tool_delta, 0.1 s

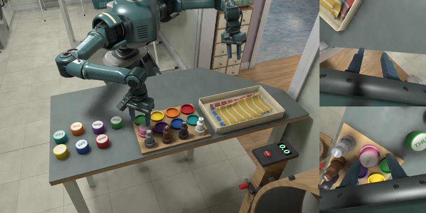R -95 732 728, -1 100 -1, -89 0 47, 59. L 357 679 1114, 18 97 -17, -70 25 67, 39. Base. Camera 822, -2 67 74, 100 2 0

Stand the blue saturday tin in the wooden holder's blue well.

R523524494500500500501 L500500500 B500500500
